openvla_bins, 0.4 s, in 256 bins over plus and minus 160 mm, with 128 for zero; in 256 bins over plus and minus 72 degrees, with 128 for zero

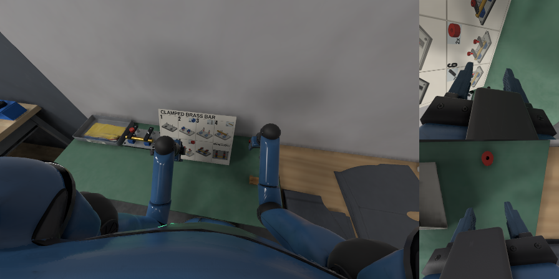R 263 46 793, 5 34 94, 100 -3 -4, 56. L -155 75 742, 5 24 97, -6 97 -23, 58. Base. Head 9 54. Camera 1621, 0 -58 -81

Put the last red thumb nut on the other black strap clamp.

135 100 169 122 126 129 144 128 128 128 128 128 128 158 128 128 128 128 128
